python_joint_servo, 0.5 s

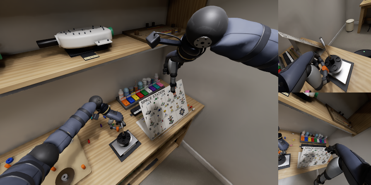R joints 106 42 -76 117 -104 97 -108, 493 -129 528, 0 0 -100, 100 0 0, 96, tips 15 -12 123, 21 106 124, 4 106 125, -13 107 122, -28 104 102. L joints 44 20 -42 61 80 -85 -62, 532 115 134, -26 0 -97, -5 100 1, 5, tips 18 -32 106, 18 -60 108, 6 -45 63, -10 -43 56, -22 -42 51. Torso joints 875. Base. Head -2 41. Camera 135 -3 775, 76 -3 -65, -3 -100 0
right.servo_j([1.844, 0.734, -1.321, 2.044, -1.818, 1.689, -1.881])
right.gripper.move(0.096)
right.move_thumb(0.015, -0.012, 0.123)
right.move_index(0.021, 0.106, 0.124)
right.move_middle(0.004, 0.106, 0.125)
right.move_ring(-0.013, 0.107, 0.122)
right.move_little(-0.028, 0.104, 0.102)
left.servo_j([0.773, 0.356, -0.735, 1.065, 1.390, -1.486, -1.075])
left.gripper.move(0.005)
left.move_thumb(0.018, -0.032, 0.106)
left.move_index(0.018, -0.060, 0.108)
left.move_middle(0.006, -0.045, 0.063)
left.move_ring(-0.010, -0.043, 0.056)
left.move_little(-0.022, -0.042, 0.051)
torso.move(0.875)
base.move(0.000, 0.000, 0.000)
head.move(-0.034, 0.710)

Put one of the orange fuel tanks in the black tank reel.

right.servo_j([1.844, 0.735, -1.321, 2.044, -1.818, 1.688, -1.882])
left.servo_j([0.761, 0.289, -0.760, 1.062, 1.351, -1.438, -1.032])
left.gripper.move(0.000)
left.move_thumb(0.018, -0.038, 0.104)
left.move_index(0.019, -0.053, 0.105)
left.move_middle(0.007, -0.045, 0.064)
left.move_ring(-0.011, -0.044, 0.056)
